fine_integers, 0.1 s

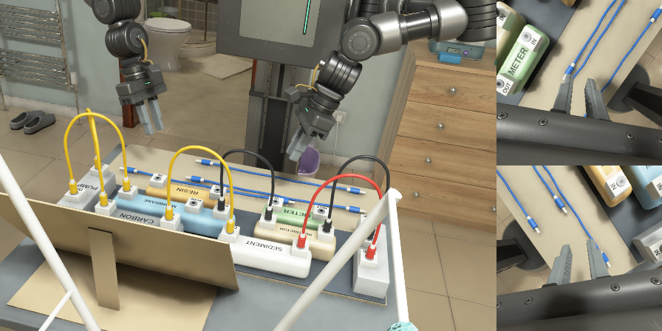R 486 -212 139, 13 35 -93, 94 -34 0, 24. L 475 131 141, 14 -32 -94, -92 -40 -1, 19. Base. Camera 1370 210 648, -83 -17 -53, -25 96 9
48556,-21196,13886,-23594,-16658,-4603,2359,47504,13080,14112,24382,-16054,4414,1860,0,0,0

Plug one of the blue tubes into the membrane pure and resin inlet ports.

46573,-24394,13827,-23855,-18099,-2568,2359,45450,12766,13951,24751,-17411,2416,1860,0,-1,0
